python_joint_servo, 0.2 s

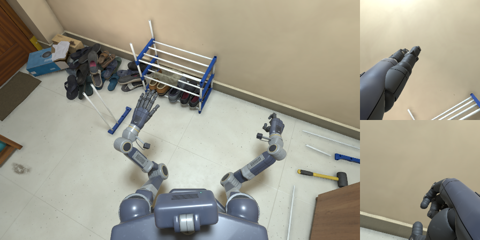R joints 12 37 37 99 23 -69 -16, 575 -460 495, 66 10 -75, 69 -48 54, 13, tips 17 27 107, 17 67 108, 6 43 74, -10 40 66, -21 39 59. L joints -9 50 31 114 39 -85 -31, 557 168 681, 74 -40 -54, -47 26 -84, 29, tips 56 -104 74, 27 -143 97, 4 -153 102, -18 -145 97, -40 -123 85. Torso joints 19. Base. Camera 1 -16 1586, 48 5 -88, 0 -100 -5
right.servo_j([0.216, 0.650, 0.641, 1.719, 0.393, -1.199, -0.272])
right.gripper.move(0.013)
right.move_thumb(0.017, 0.027, 0.107)
right.move_index(0.017, 0.067, 0.108)
right.move_middle(0.006, 0.043, 0.074)
right.move_ring(-0.010, 0.040, 0.066)
right.move_little(-0.021, 0.039, 0.059)
left.servo_j([-0.152, 0.874, 0.532, 1.984, 0.685, -1.477, -0.538])
left.gripper.move(0.029)
left.move_thumb(0.056, -0.104, 0.074)
left.move_index(0.027, -0.143, 0.097)
left.move_middle(0.004, -0.153, 0.102)
left.move_ring(-0.018, -0.145, 0.097)
left.move_little(-0.040, -0.123, 0.085)
torso.move(0.019)
base.move(0.000, 0.000, 0.000)

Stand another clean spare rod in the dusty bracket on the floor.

right.servo_j([0.253, 0.632, 0.670, 1.666, 0.331, -1.148, -0.244])
left.move_ring(-0.018, -0.145, 0.098)
